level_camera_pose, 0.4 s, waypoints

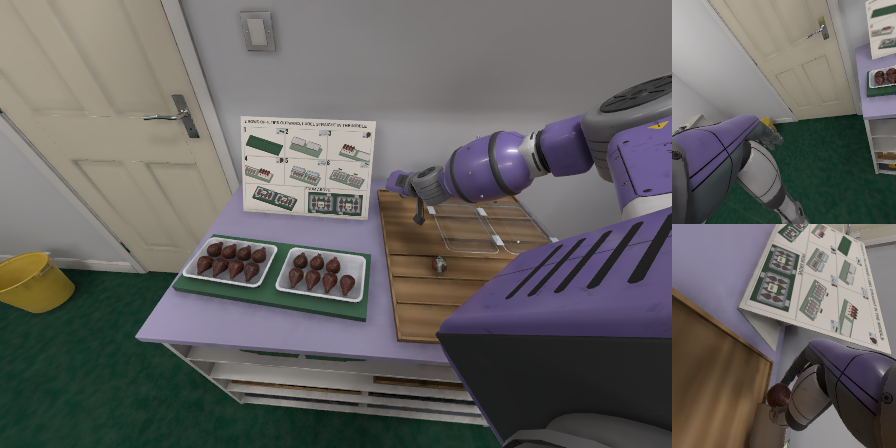R 217 421 611, 46 64 61, -80 0 60, 16, tips 15 24 124, 16 68 125, 6 44 67, -10 40 59. L -531 172 -141, 0 100 0, 57 0 -82, 96, tips 15 12 123, 21 -106 124, 4 -106 125, -13 -107 122. Base. Head -34 42. Camera 1284, 0 68 74, 100 0 0
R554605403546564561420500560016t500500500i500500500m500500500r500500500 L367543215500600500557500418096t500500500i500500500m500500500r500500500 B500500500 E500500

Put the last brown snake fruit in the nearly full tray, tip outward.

R554599396546564561420500560002t501512497i501488497m500501496r500502497 E501500
